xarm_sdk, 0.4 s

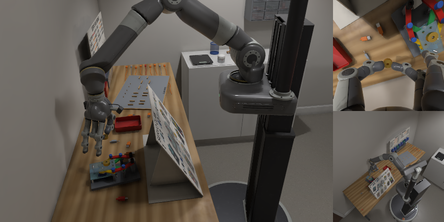R 627 253 966, -1 -2 -100, 22 98 -2, 16, tips 0 -22 158, 30 96 176, 0 17 161, -30 96 176. Base. Camera 222 1142 1611, 14 -86 -50, -99 -14 -4
arm.set_servo_cartesian([627.5, 253.4, 966.3, -178.8, -0.2, 167.5])
arm.set_gripper_position(89)
arm.move_thumb(0.0, -22.2, 158.3)
arm.move_index(30.3, 95.5, 175.7)
arm.move_middle(0.0, 17.0, 160.5)
arm.move_ring(-30.3, 95.6, 175.8)
base.move(0.0, 0.0, 0.0)

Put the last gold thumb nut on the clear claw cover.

arm.set_servo_cartesian([628.0, 354.3, 973.8, -178.6, 0.3, 202.5])
arm.set_gripper_position(7)
arm.move_thumb(0.0, -14.3, 154.1)
arm.move_index(30.3, 95.6, 175.7)
arm.move_middle(0.0, 4.3, 153.5)
arm.move_ring(-30.3, 95.2, 176.0)
